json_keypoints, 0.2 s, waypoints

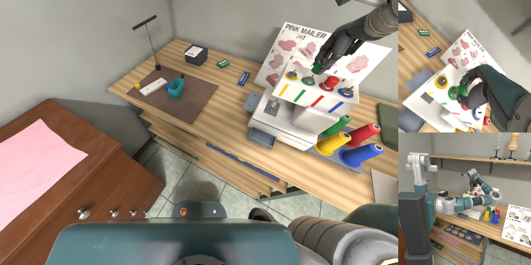R 503 -376 303, 0 0 -100, 94 -35 0, 24, tips 16 25 125, 24 64 126, 7 64 126, -10 43 56, -22 42 51. Base. Head 0 59. Camera 120 -5 544, 52 0 -86, 0 -100 0
{"arm": {"points": [502.1, -375.6, 422.6, 481.8, -367.9, 302.5, 523.3, -383.5, 302.6], "thumb": [15.6, 24.6, 124.5], "index": [23.9, 63.7, 125.5], "middle": [6.5, 64.2, 125.8], "ring": [-10.1, 42.6, 56.1], "little": [-21.8, 41.8, 51.2]}, "base": [0.0, 0.0, 0.000], "head": [-0.001, 1.027]}

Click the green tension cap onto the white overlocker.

{"arm": {"points": [503.3, -374.9, 413.7, 490.3, -369.9, 293.6, 517.4, -380.0, 293.8], "thumb": [15.8, 34.1, 122.5], "index": [23.1, 59.6, 124.5], "middle": [6.4, 59.2, 123.9], "ring": [-10.6, 42.2, 56.3], "little": [-21.4, 41.7, 51.2]}, "base": [-0.1, 0.0, 0.000]}
